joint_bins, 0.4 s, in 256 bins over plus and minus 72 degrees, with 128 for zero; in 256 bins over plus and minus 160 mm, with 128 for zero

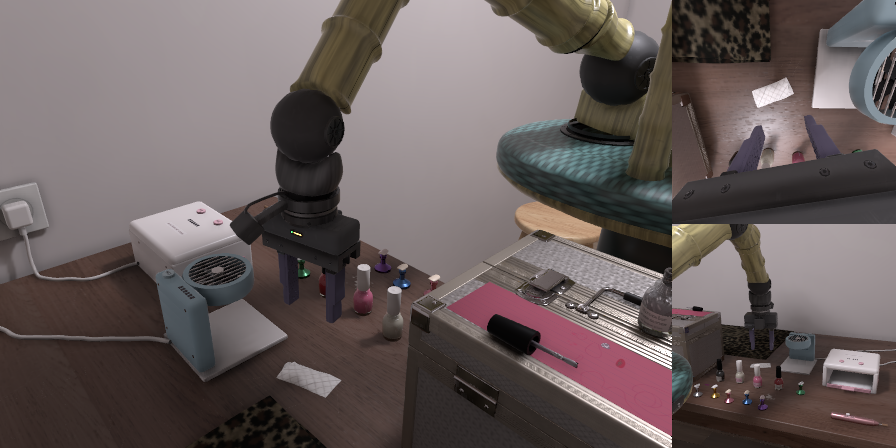R joints -67 56 25 84 -29 46 -1, 145 569 94, 1 0 -100, 97 24 1, 56. Torso joints 651. Camera -271 888 461, 68 -59 -44, -66 -75 -1

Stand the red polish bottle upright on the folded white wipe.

143 117 128 150 127 118 121 130 128
